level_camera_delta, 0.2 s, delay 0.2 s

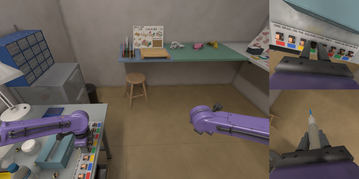R 335 521 385, 44 80 42, 70 0 -72, 34. L -249 626 336, -9 100 -1, -13 0 99, 27. Base. Camera 668, 0 60 80, 100 0 0

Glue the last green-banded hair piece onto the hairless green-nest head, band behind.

R500500500500500500499 L500421500
